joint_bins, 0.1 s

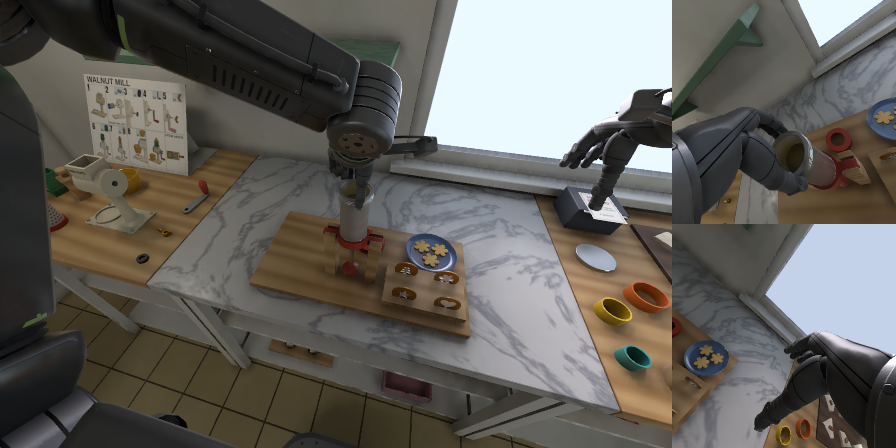R joints 142 57 -122 113 90 -69 54, 508 -240 1139, 0 0 -100, 100 0 0, 81, tips 13 -10 103, 18 89 104, 3 90 105, -11 90 102, -24 88 86. L joints 141 20 -128 115 90 -65 104, 493 75 1073, 0 -1 -100, -95 -31 0, 61, tips 13 -3 104, 20 -77 106, 5 -76 105, -8 -34 55, -18 -33 50. Torso joints 688. Base. Head 14 46. Camera 132 19 1360, 68 17 -72, 25 -97 0

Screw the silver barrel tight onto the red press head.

128 128 128 128 128 128 128 255 128 128 128 128 128 128 128 128 128 128 128 128 128 128 128 128 130 128 130 126 130 124 166 128 127 128 128 129 128 128 129 128 128 128 128 128 128 128 128 128 128 128 128 128
